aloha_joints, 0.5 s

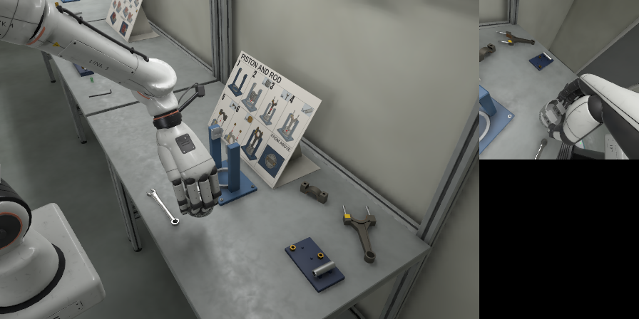R joints -10 3 129 -54 69 103, 468 -32 134, 1 13 -99, 0 -99 -13, 55, tips 21 31 176, 30 111 179, 6 102 177, -18 101 173, -39 105 155. Torso joints 530. Base. Camera 127 -633 778, 49 62 -62, 78 -62 0
[-0.176, 0.046, 2.249, -0.943, 1.206, 1.789, 0.40, 0.021, 0.031, 0.176, 0.030, 0.111, 0.179, 0.006, 0.102, 0.177, -0.018, 0.101, 0.173, -0.039, 0.105, 0.155, 0.530, 0.000, 0.000, 0.000]

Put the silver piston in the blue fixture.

[-0.177, -0.068, 2.225, -0.934, 1.141, 1.444, 0.29, 0.024, 0.056, 0.170, 0.029, 0.086, 0.174, 0.006, 0.098, 0.176, -0.018, 0.102, 0.173, -0.039, 0.105, 0.155, 0.530, 0.000, 0.000, 0.000]
